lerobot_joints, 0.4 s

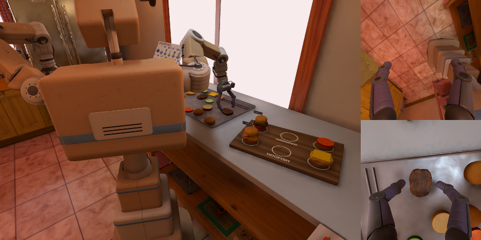R joints 112 2 123 87 48 40 65, 326 -517 43, -32 -12 -94, -36 93 0, 67, tips 0 -42 146, 0 41 146. L joints -22 136 38 115 -74 39 -124, 330 370 209, 0 0 -100, 0 -100 0, 126, tips 0 75 146, 0 -74 147. Torso joints 481. Base. Camera -713 -129 572, 87 -9 -49, -13 -99 -5
{"right_j1.pos": 111.9, "right_j2.pos": 1.8, "right_j3.pos": 123.4, "right_j4.pos": 87.2, "right_j5.pos": 48.1, "right_j6.pos": 40.4, "right_j7.pos": 65.0, "right_grip.pos": 53, "right_thumb_x.pos": 0.0, "right_thumb_y.pos": -41.9, "right_thumb_z.pos": 145.8, "right_index_x.pos": 0.0, "right_index_y.pos": 41.4, "right_index_z.pos": 146.4, "left_j1.pos": -22.4, "left_j2.pos": 135.9, "left_j3.pos": 37.6, "left_j4.pos": 115.3, "left_j5.pos": -73.6, "left_j6.pos": 38.5, "left_j7.pos": -124.3, "left_grip.pos": 100, "left_thumb_x.pos": 0.0, "left_thumb_y.pos": 74.5, "left_thumb_z.pos": 146.0, "left_index_x.pos": 0.0, "left_index_y.pos": -74.1, "left_index_z.pos": 146.5, "t1.pos": 480.7, "forward.pos": 0.0, "left.pos": 0.0, "turn_left.pos": 0.0}

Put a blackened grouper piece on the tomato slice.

{"right_j1.pos": 108.9, "right_j2.pos": 2.3, "right_j3.pos": 124.7, "right_j4.pos": 86.2, "right_j5.pos": 47.0, "right_j6.pos": 38.0, "right_j7.pos": 65.3, "right_grip.pos": 54, "right_thumb_x.pos": 0.0, "right_thumb_y.pos": -42.3, "right_thumb_z.pos": 145.9, "right_index_x.pos": 0.0, "right_index_y.pos": 42.1, "right_index_z.pos": 146.4, "left_j1.pos": -22.3, "left_j2.pos": 135.9, "left_j3.pos": 37.6, "left_j4.pos": 115.3, "left_j5.pos": -73.6, "left_j6.pos": 38.5, "left_j7.pos": -124.3, "left_grip.pos": 100, "left_thumb_x.pos": 0.0, "left_thumb_y.pos": 74.5, "left_thumb_z.pos": 146.0, "left_index_x.pos": 0.0, "left_index_y.pos": -74.1, "left_index_z.pos": 146.5, "t1.pos": 480.7, "forward.pos": 0.0, "left.pos": 0.0, "turn_left.pos": 0.0}
